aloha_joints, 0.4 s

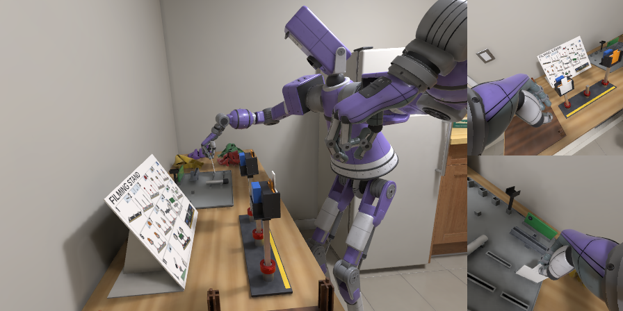R joints 5 69 23 90 60 -63 19, 416 -574 918, -9 4 -99, 90 -42 -10, 0, tips 14 37 124, 23 50 125, 7 52 125, -10 41 59. L joints 114 62 -59 49 104 -94 -34, 532 452 1160, -13 -22 -97, -86 51 0, 13, tips 15 -33 124, 24 -60 126, 6 -61 125, -10 -40 66. Torso joints 455. Base. Camera 914 755 1283, -42 -87 -25, -89 45 -6
[1.993, 1.074, -1.034, 0.849, 1.818, -1.649, -0.587, 0.13, 0.015, -0.033, 0.124, 0.024, -0.060, 0.126, 0.006, -0.061, 0.125, -0.010, -0.040, 0.066, 0.084, 1.205, 0.397, 1.578, 1.055, -1.107, 0.336, 0.00, 0.014, 0.037, 0.124, 0.023, 0.050, 0.125, 0.007, 0.052, 0.125, -0.010, 0.041, 0.059, 0.455, 0.000, 0.000, 0.000]

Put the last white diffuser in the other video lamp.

[1.993, 1.074, -1.034, 0.846, 1.817, -1.650, -0.589, 0.13, 0.015, -0.033, 0.124, 0.024, -0.061, 0.126, 0.006, -0.061, 0.125, -0.010, -0.040, 0.066, 0.071, 1.209, 0.416, 1.687, 1.020, -1.167, 0.433, 0.00, 0.017, 0.051, 0.120, 0.022, 0.047, 0.124, 0.006, 0.047, 0.123, -0.010, 0.042, 0.056, 0.455, 0.000, 0.000, 0.000]
